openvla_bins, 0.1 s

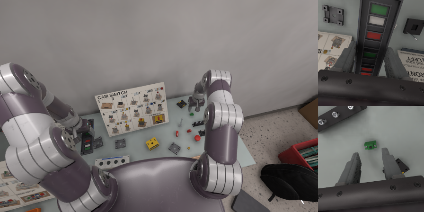R 243 24 979, 0 56 83, -100 2 -1, 44. L -389 156 743, -1 56 83, -97 19 -13, 57. Base. Camera 890, 0 -57 -82

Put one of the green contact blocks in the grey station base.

128 128 128 128 128 128 118 146 129 130 128 134 138 129 128 128 128
